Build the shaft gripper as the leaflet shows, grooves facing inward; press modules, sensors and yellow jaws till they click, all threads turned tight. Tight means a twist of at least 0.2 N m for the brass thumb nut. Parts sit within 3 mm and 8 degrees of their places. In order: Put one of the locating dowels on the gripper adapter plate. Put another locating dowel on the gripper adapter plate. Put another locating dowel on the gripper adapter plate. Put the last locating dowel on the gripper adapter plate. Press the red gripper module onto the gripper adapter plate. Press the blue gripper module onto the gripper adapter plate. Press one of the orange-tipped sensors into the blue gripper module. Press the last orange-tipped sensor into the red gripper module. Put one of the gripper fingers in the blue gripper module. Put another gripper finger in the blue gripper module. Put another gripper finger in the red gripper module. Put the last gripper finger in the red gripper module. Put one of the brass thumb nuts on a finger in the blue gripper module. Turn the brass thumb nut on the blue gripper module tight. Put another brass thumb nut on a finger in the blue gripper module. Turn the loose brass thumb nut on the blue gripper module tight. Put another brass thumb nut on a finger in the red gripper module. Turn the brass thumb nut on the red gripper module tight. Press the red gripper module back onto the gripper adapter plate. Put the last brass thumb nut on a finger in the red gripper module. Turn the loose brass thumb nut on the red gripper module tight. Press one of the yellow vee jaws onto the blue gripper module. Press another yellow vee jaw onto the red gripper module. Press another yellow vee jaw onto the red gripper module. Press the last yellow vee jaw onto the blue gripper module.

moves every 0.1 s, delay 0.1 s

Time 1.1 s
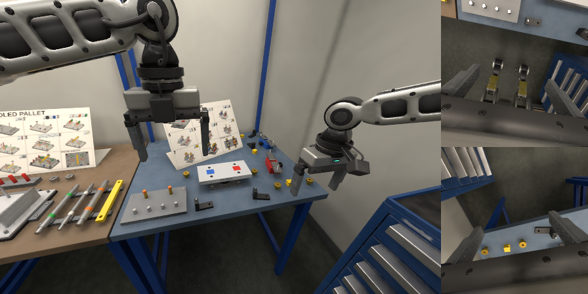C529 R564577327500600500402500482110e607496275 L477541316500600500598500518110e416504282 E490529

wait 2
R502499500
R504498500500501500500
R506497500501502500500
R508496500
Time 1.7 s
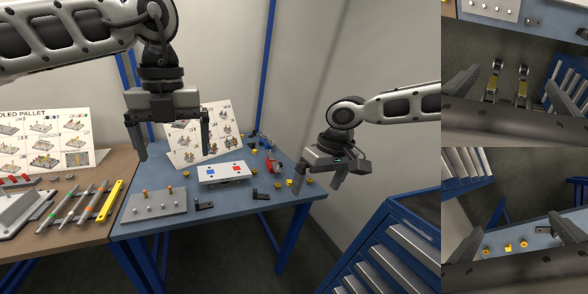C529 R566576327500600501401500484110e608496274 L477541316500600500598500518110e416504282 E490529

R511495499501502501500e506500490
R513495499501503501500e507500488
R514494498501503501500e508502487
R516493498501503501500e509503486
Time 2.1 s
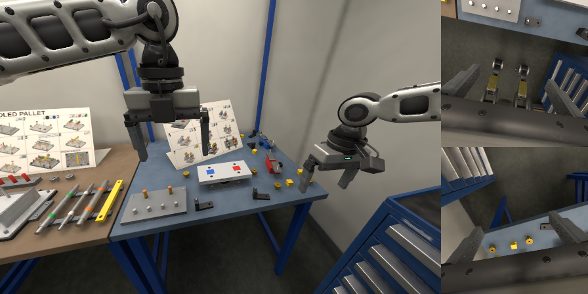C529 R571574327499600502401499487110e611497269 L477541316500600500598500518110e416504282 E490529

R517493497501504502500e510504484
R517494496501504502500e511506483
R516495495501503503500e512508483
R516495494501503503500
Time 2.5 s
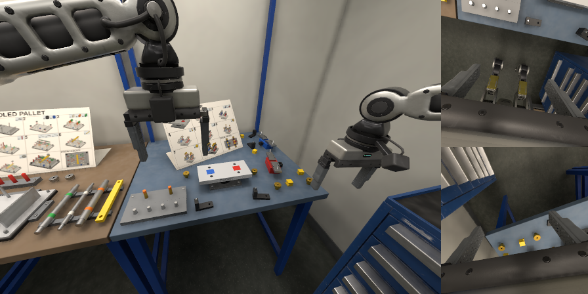C529 R577571325496600504400496492110e614498264 L477541316500600500598500518110e416504282 E490529

R515496494501503504500
R513498493501502505500
R511500493501502505500
R508501493500501505500e511519486
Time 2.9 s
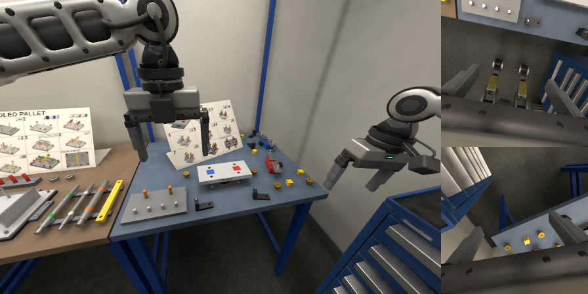C529 R584570322488599506401488496110e621506254 L477541316500600500598500518110e415505282 E490529

R505502493500500506500e510521489
R502503494500498507500e509522491
R498504495500497507500e508523494
R494505495500496507500e507526497
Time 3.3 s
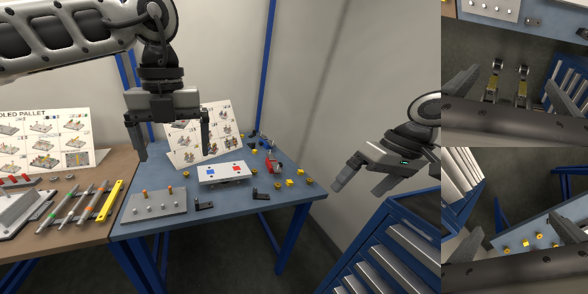C529 R585571320478597506403478494110e625515250 L477541316500600500598500518110e415504282 E490529

R491505497500494507500e506526500
R488504498500493507500e505527503
R485503499500492507500e503525507
R482502500501490506500e501523512
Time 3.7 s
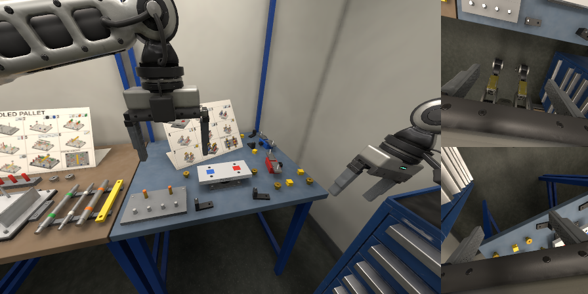C529 R580573319468595504406469486110e627524250 L477541316500600500598500518110e416504282 E490529

R480501501501489505500e500520514
R478499502501488504500e498518517
R478498502501487504500e496516519
R478496503502486502500e495512520 Le501500500
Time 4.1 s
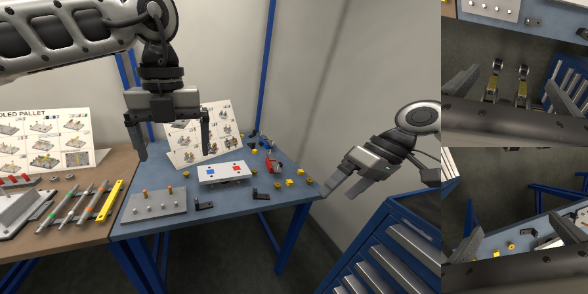C529 R572573319461592499412463470110e627533256 L477541316500600500598500518110e416504282 E490529

R478494503502486501500e495509522
R476491503503485500500e493505524
R478492502503485498500e492500523 Le499499499
R481491501503486497500e493497522
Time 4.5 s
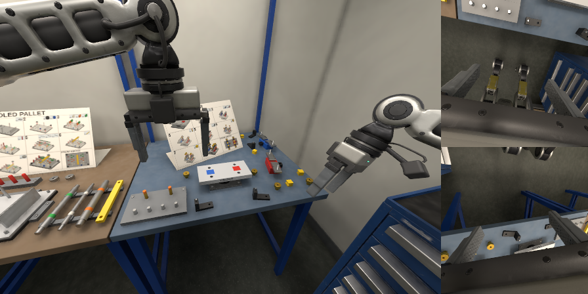C529 R561570320462592493422464448110e623537267 L477542316500600500598500518110e415504282 E490529

R484489502504486496500e491494521 Le500500499
R485489502504487495500e490491519
R487488502504488494500e490488518 Le499498499
R490489501503488494500e490486516
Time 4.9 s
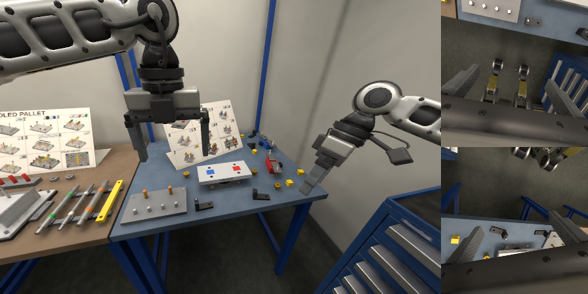C529 R555566321469595492431472434110e620535274 L477542316500600500598500518110e415504282 E490529

R492488501503489494500e491487514
R493488501504490493500e491484512
R495489501504491492500e492484510
R497489501504493492500e492483508
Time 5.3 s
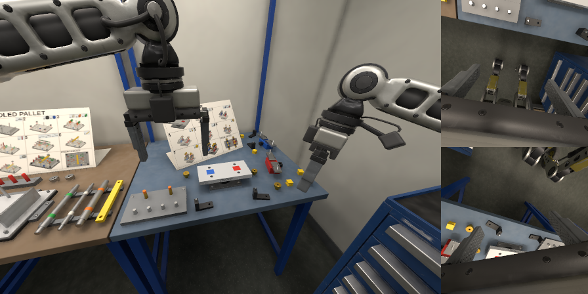C529 R552560321482598493441484421110e615526282 L477541316500600500598500518110e416504282 E490529

R498489502503494493500e493486507
R499490501503494494500e493485505
R500491501503495494500e494485503
R500491500503496494500e494487503
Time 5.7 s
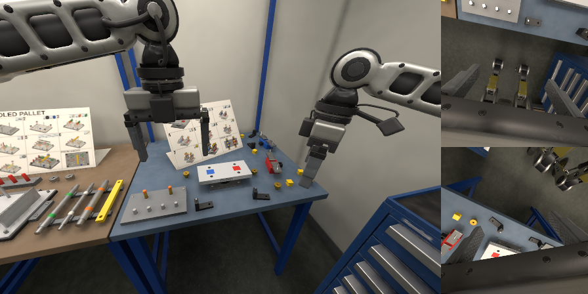C529 R551556322491600496446492416110e613521283 L477541316500600500598500518110e416504281 E490529

R500492500502497495500e495490503
R501494501501498496500e497491501
R501495501501498497500e498493500
R501496500501498498500e498495500
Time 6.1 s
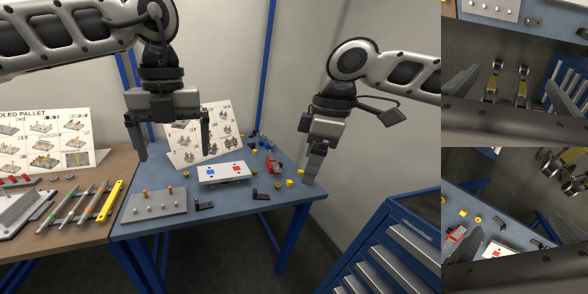C529 R551553322498600499450498414110e611517284 L477541316500600500598500518110e416504282 E490529

R500498500501499498500
hold
R500500500
hold
